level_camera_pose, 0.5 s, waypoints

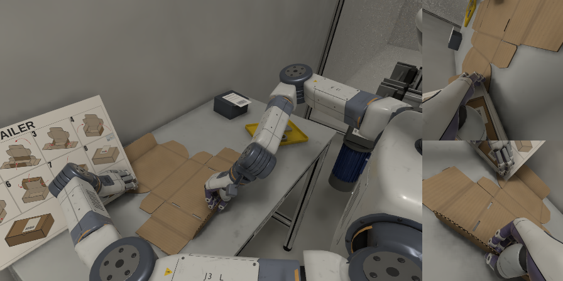R 65 651 589, 10 99 -5, -86 11 50, 0, tips 17 44 121, 22 58 126, 3 59 125, -12 57 122, -28 53 109. L -258 665 609, -29 91 29, -71 0 -71, 96, tips 17 36 106, 21 -130 107, 4 -130 108, -11 -133 103, -31 -124 85. Base. Camera 675, 4 57 82, 100 -7 0
R516663397510599495414511550000t500500500i500500500m500500500r500500500l500500500 L436666402471591529429500429096t500500500i500500500m500500500r500500500l500500500 B500500500

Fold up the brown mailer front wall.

R515664398512599493415514550000t503529482i497474488m501487494r501493497 L433666402471592528431500428096t489502499r485516509l500499499
